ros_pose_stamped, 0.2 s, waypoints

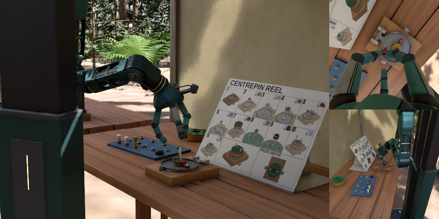R 143 -320 120, 6 -34 -94, -91 37 -19, 40, tips 0 -15 152, 12 7 153, -48 28 152. Base. Camera -1225 -934 477, 88 43 -18, 44 -90 1
pose: {position: {x: 0.1431, y: -0.3205, z: 0.1204}, orientation: {x: 0.535, y: -0.826, z: 0.161, w: 0.068}}
gripper: {position: 0.0400}
thumb: {thumb_x: 0.0000, thumb_y: -0.0151, thumb_z: 0.1524}
index: {index_x: 0.0123, index_y: 0.0071, index_z: 0.1528}
middle: {middle_x: -0.0482, middle_y: 0.0278, middle_z: 0.1524}
base: {forward: 0.0000, left: 0.0000, turn_left: 0.000}

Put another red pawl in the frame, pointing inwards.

pose: {position: {x: 0.1299, y: -0.3101, z: 0.1143}, orientation: {x: 0.475, y: -0.877, z: 0.071, w: 0.028}}
gripper: {position: 0.0251}
thumb: {thumb_x: 0.0000, thumb_y: -0.0115, thumb_z: 0.1506}
index: {index_x: 0.0074, index_y: 0.0037, index_z: 0.1505}
middle: {middle_x: -0.0482, middle_y: 0.0284, middle_z: 0.1520}
